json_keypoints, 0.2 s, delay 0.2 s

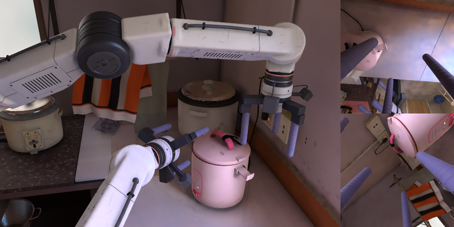R 569 407 282, 35 91 -22, 7 -26 -96, 116. L 785 401 307, 0 -1 -100, 65 -76 0, 116. Camera 666 -322 714, -17 89 -43, 98 19 -1
{"right": {"points": [526.6, 298.2, 309.1, 563.9, 425.2, 347.7, 573.5, 389.4, 216.9]}, "left": {"points": [784.8, 401.3, 426.8, 828.5, 348.7, 307.0, 740.6, 452.5, 306.5]}}

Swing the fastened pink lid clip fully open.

{"done": true}
